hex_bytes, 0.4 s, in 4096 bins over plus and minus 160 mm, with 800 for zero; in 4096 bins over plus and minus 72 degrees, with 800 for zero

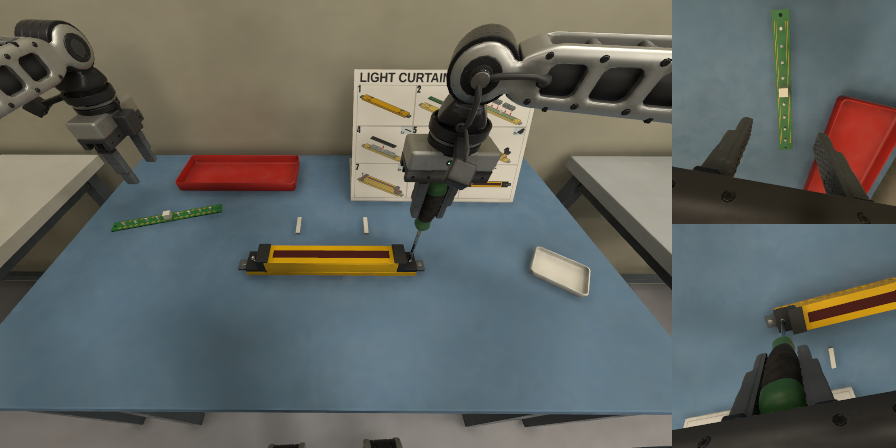R 149 300 296, 0 100 0, -100 0 3, 29. L -401 319 437, 0 100 0, 0 0 100, 63. Base. Head -2 49. Camera 471, 0 75 66, 100 0 0

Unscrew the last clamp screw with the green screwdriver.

81180D7FE8007FD274D338008008008008008006CA800800800800800
